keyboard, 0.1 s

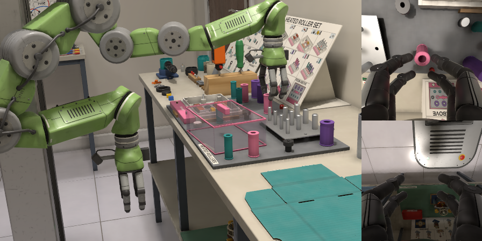R -159 559 1161, 0 100 0, -21 0 98, 59, tips 18 -38 147, 18 37 147, -18 38 147, -18 -37 147. L 267 393 1514, 0 100 0, -21 0 98, 32, tips 18 24 147, 18 -24 147, -18 -19 146, -18 20 146. Base. Camera 1245, -2 29 96, 100 6 0

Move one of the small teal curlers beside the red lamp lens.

L> ring 0 1 0
